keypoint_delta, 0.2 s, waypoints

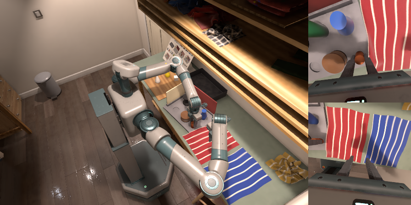R 256 1131 603, 0 100 0, 44 0 -90, 49. L 167 1264 855, 0 100 0, 44 0 -90, 35. Base. Camera 1318, -8 75 66, 99 11 0

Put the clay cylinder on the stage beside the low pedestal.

R500500500500500499500500499 L500503500497500505502500495
